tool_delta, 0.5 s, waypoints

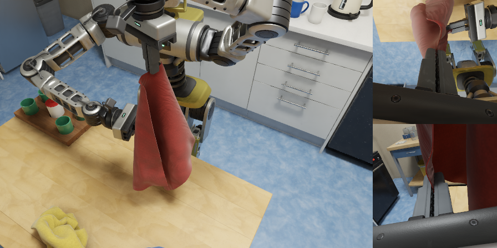R -77 622 574, 96 3 -26, -27 0 -96, 2. L -71 364 520, 0 100 0, -70 0 71, 2. Base. Camera 1691, 1 72 69, 100 -1 0

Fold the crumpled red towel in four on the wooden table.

R501500496499499500498 L500500500500500498498 B500500500
